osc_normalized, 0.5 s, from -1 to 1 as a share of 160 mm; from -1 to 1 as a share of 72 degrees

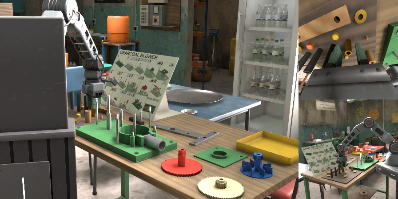R 485 -226 62, -1 1 -100, -92 -40 1, 38. Base. Camera -1087 -108 474, 95 -22 -24, -22 -97 1

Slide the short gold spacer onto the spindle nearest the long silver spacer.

[0.000, -0.001, -0.015, 0.000, 0.000, 0.000, 0.29, 0.000, 0.000, 0.000]
